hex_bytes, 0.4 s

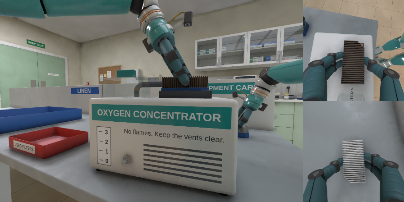R 362 136 567, -43 88 20, 45 1 90, 44, tips 0 -31 145, 12 30 146, -12 30 146. L 74 -32 303, 46 88 -15, -30 -1 -95, 44, tips 0 31 145, 12 -30 146, -12 -30 146. Base. Head -12 3. Camera 978, 0 5 100, 100 0 0

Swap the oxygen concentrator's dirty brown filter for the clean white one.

90879B6AE8087FF7F3C518008008008007F48078007F48068838066768268017B4C4D800800800800800800800800800800800800800800
